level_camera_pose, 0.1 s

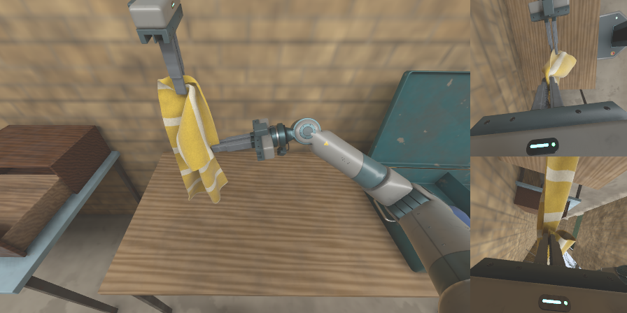R -57 343 425, -97 23 2, 0 11 -99, 6. L -127 160 422, 1 98 21, 0 21 -98, 7. Base. Head 0 42. Camera 725, 0 67 74, 100 0 0
R486586356403523502500511401006 L468540356501598521500521402007 B500500500 E500500

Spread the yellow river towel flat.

R483587356402518501500509400007 L468539355500598521501521402006 E500501
